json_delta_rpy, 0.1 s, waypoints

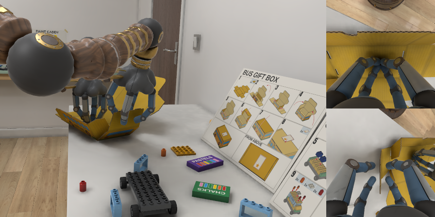R 636 -230 105, -5 34 -94, 61 75 24, 50, tips 0 -35 179, 34 0 179, 0 35 179, -34 0 178. L 601 14 21, 3 0 -100, -79 61 -2, 6, tips 0 12 178, 13 0 179, 0 -13 179, -13 0 179. Base. Camera 191 -1131 371, 53 82 -23, 84 -53 6

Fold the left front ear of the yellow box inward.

{"right": {"position": {"x": 0.9, "y": -0.9, "z": 1.1}, "thumb": {"thumb_x": 0.0, "thumb_y": -0.1, "thumb_z": 0.0}, "index": {"index_x": 0.2, "index_y": 0.1, "index_z": 0.0}, "middle": {"middle_x": -0.3, "middle_y": -1.1, "middle_z": -0.1}, "ring": {"ring_x": -0.2, "ring_y": 0.1, "ring_z": 0.0}}, "left": {"position": {"x": -0.3, "y": 0.1, "z": -11.3}, "rotation": {"roll": -0.3, "pitch": -0.3, "yaw": 0.0}, "grip": 0.06, "thumb": {"thumb_x": 0.0, "thumb_y": 7.3, "thumb_z": 4.2}, "index": {"index_x": 9.6, "index_y": -3.7, "index_z": 4.4}, "middle": {"middle_x": -0.1, "middle_y": 0.9, "middle_z": -0.8}, "ring": {"ring_x": -0.2, "ring_y": -0.2, "ring_z": 0.8}}, "base": {"forward": 0.2, "left": -0.1, "turn_left": 0.0}}
